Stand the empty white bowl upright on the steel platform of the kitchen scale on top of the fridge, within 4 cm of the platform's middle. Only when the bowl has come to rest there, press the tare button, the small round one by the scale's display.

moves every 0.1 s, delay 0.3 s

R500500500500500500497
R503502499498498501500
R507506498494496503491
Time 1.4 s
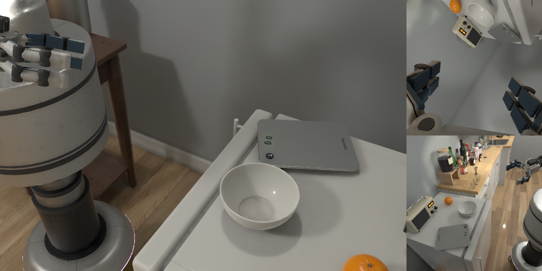C539 R453572386597525506487532594120e394477406

R513511496490493505500
R518514495487490507491
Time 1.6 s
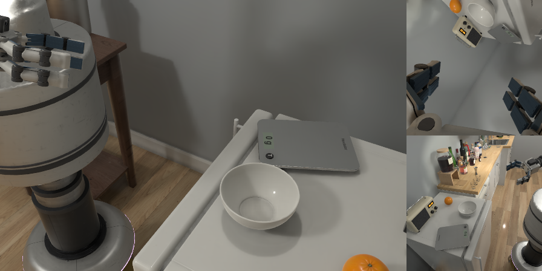C539 R453572386597525506486532594119e394477406

R520516494486488508500
R520516494485488508490
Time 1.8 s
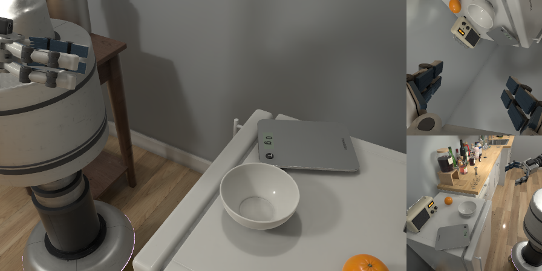C539 R455574385595529509480538590111e397478405

R520517493485488508500
R520516493485489508490
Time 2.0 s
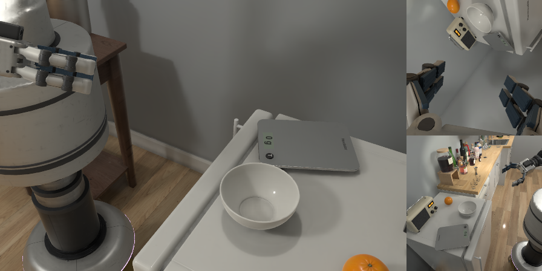C539 R458576385593533512473543586106e399478405

R520517493484489508500
R520517494484489508491
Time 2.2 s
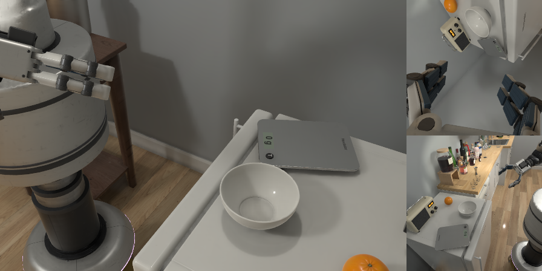C539 R464581383589542518461552576098e404479404

R519516494485489508500
R520516494485488509491
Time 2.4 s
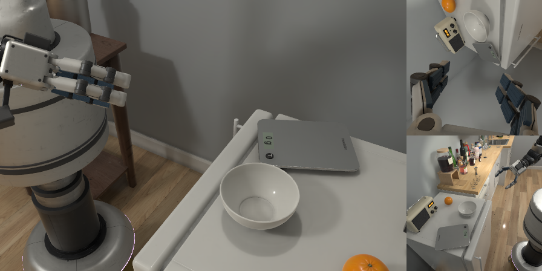C539 R468584381585549520452557567092e408479404

R520516493485488509500
R520516493485489508491
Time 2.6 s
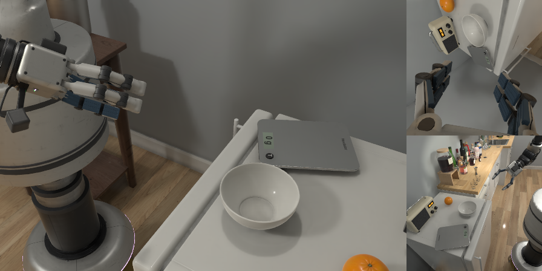C539 R471587381582554521446560559087e410479404

R519516493485489508500
R519516494484489508491
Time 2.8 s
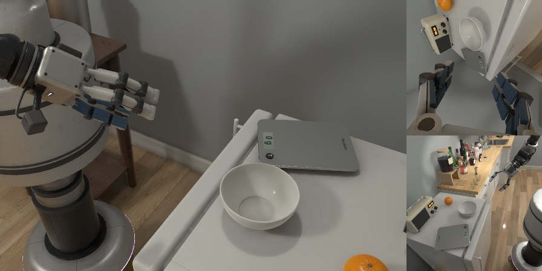C539 R476591379575563522435562544080e416480404

R520516493484488508500
R520516494485488508490
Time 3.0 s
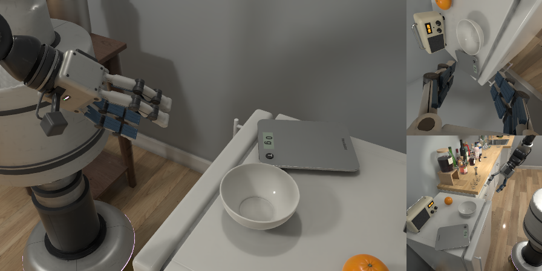C539 R479593378571567521430562536075e418480404

R520516493485488508500
R520516493485489508491
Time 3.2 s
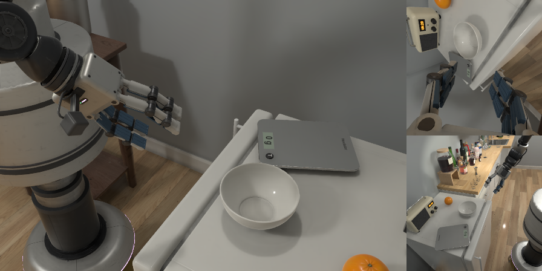C539 R484598376564575518423561519068e423481405

R520516493485489507500
R520516493485488507492
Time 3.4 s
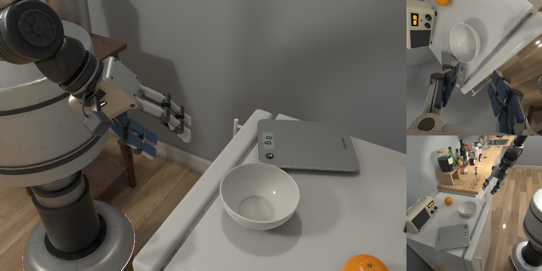C539 R487600375559579516419558509062e425482405

R520516493484488508500
R520515493484489508491
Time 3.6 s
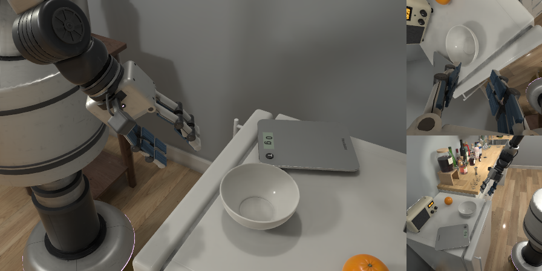C539 R492604373552585511415553494056e432483406

R520515493484489508500
R519516492485488508493
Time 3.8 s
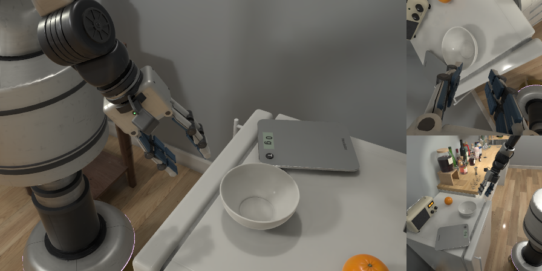C539 R496608372547588506414547481050e436485406

R518514493487489507500
R515512495489491506500
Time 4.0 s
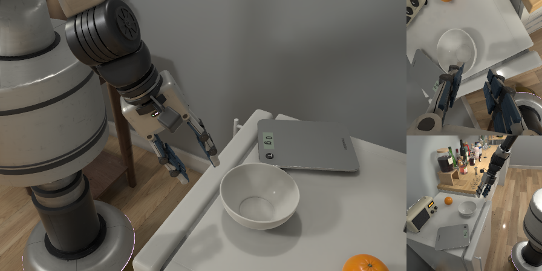C539 R500611370541591500413539469044e440487407

R510507497492495504500
hold
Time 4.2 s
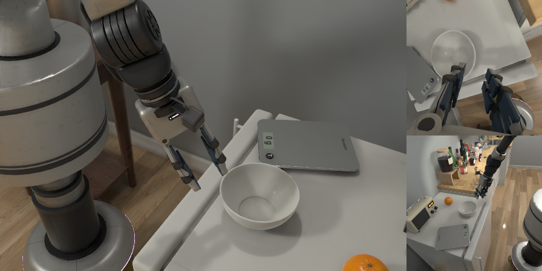C539 R504614369536593494414531459040e445489408

hold
hold
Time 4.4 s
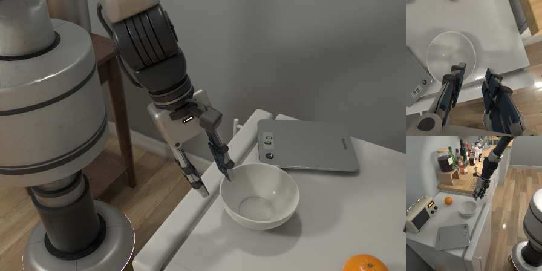C539 R506616368534594490415525453040e447491408

hold
R504513499
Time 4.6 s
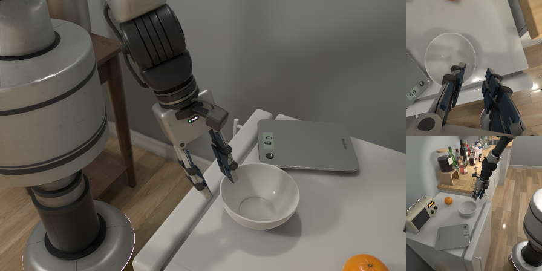C539 R506616368533594489415525453040e448491409

R509526497
R513537496
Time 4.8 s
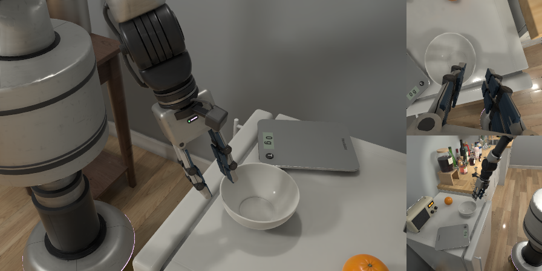C539 R506616368533594489415525453040e448491409

R515537495500500500488
R511531497
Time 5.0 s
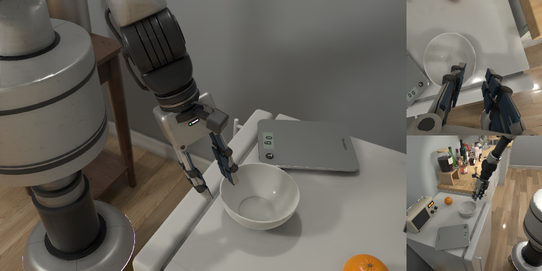C539 R508621367533594489415525453040e450494407

R508521498
R504510499
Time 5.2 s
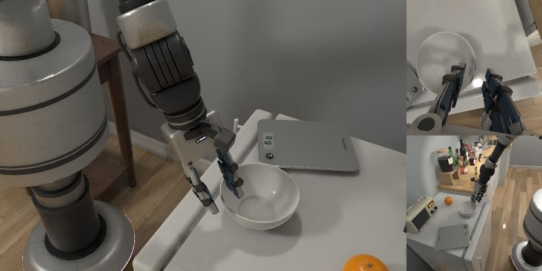C539 R510626367533594490415525453040e452497405

hold
hold
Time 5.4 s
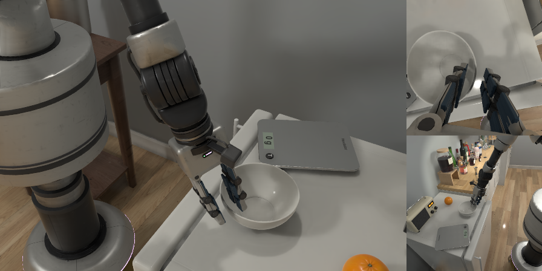C539 R513633366533594490415525453028e457504402

R500500500500500499472
hold
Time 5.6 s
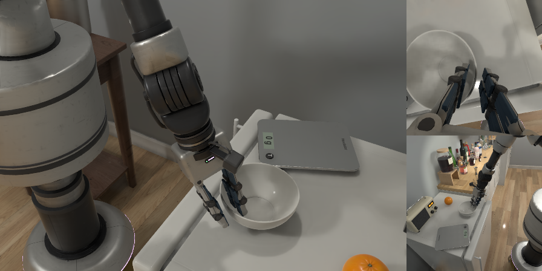C539 R513634366533594490415525453028e458505402

R500500500500500500500
hold
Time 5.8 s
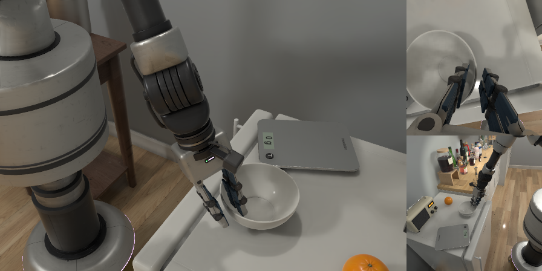C539 R513634366534594489415525453028e458505402

hold
hold
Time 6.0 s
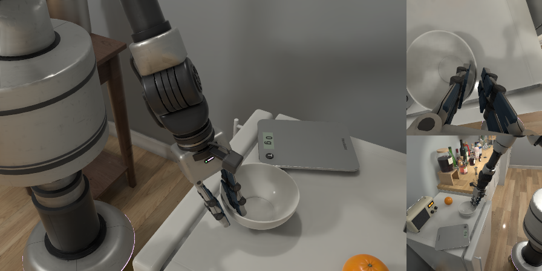C539 R513634366534593489415525453020e457505402

hold
hold
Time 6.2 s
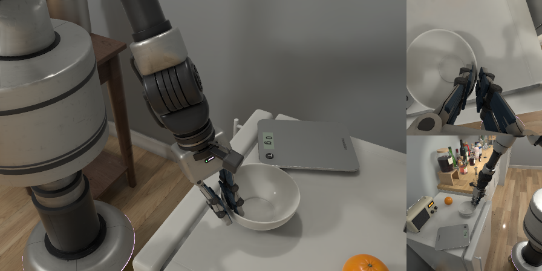C539 R513634366534594489415525453014e458505402

R501490501500499500500
R503479503
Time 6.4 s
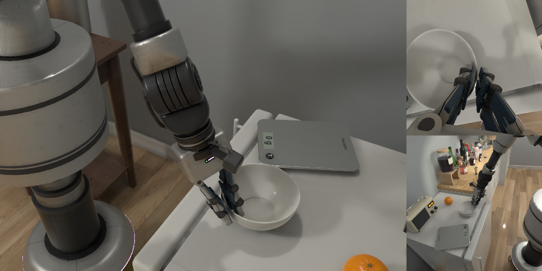C539 R513634366534594489415525453014e458505402

R511466510500498499500
R517463519500497499500
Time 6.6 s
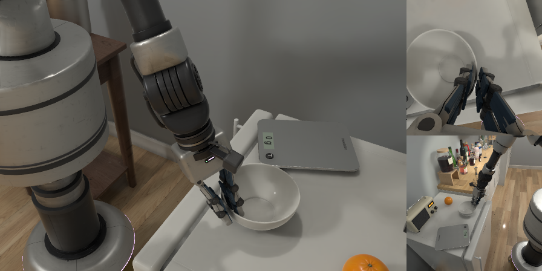C539 R513633366533594490415525453014e457505402

R526471529500495499500
R533484537501494500500
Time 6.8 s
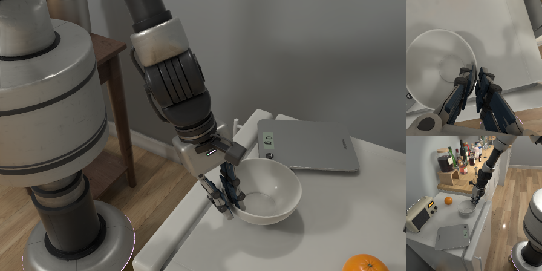C539 R514629367533594490416524452014e457503403

R536494541501493500500
R537498541501493499500
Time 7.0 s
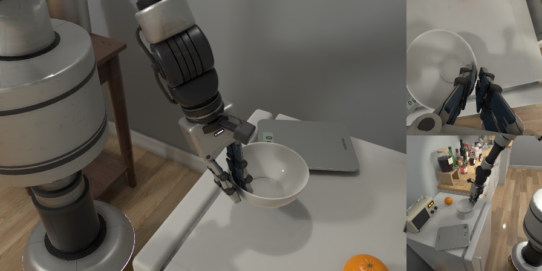C539 R519621373534594490418524449014e456497410

R536498541501494498500
R537498542501494499500
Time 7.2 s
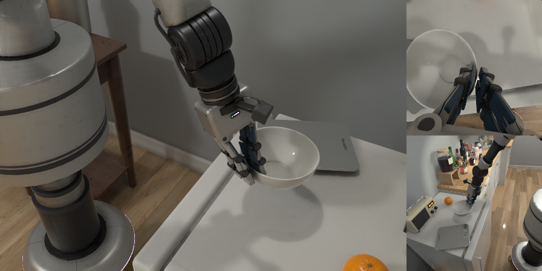C539 R526620381533594492420524445014e459497414

R537499542500494499500
R536502541500493499500
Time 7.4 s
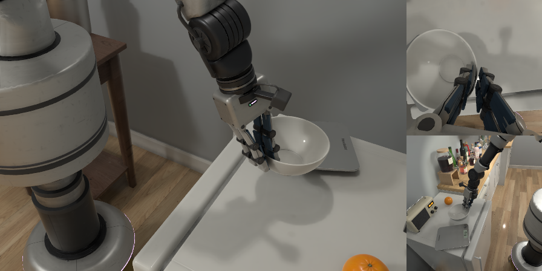C539 R532620387534594494422524442014e461498416

R531508536501494499500
R526514530501495499500
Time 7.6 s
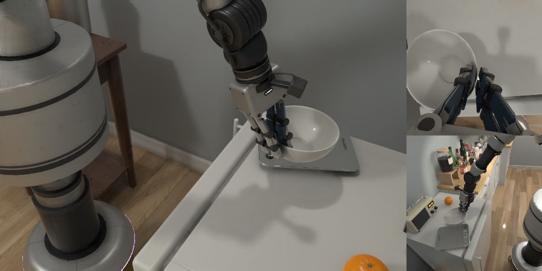C539 R541620397534594495425524438014e467500423

R517516519
R510513511
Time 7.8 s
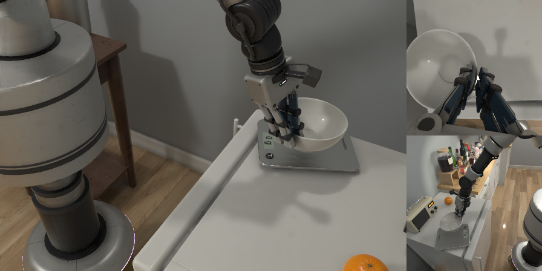C539 R546620403534594496427524436014e468502425

R504507504
R501502501501499499500
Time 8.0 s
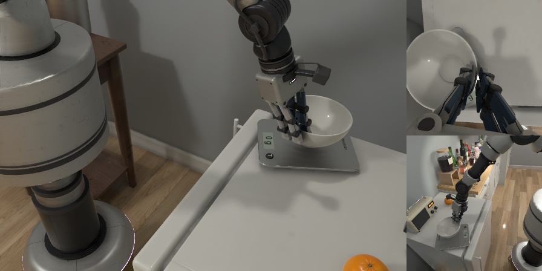C539 R551624409534594497429524433014e472505428

hold
R500499500501500499500
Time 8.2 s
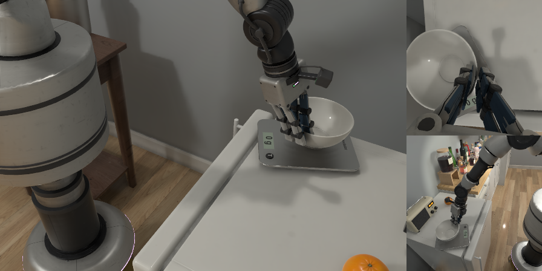C539 R553627411534594497429524433014e475509429

hold
hold
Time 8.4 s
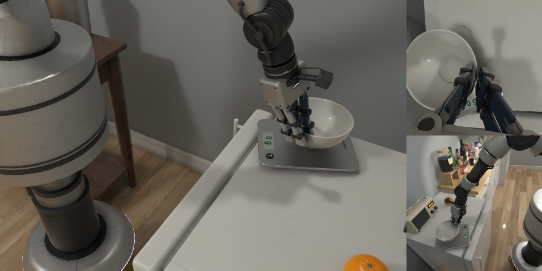C539 R553627411534594498430524433014e475509429

R500501500
R500504500
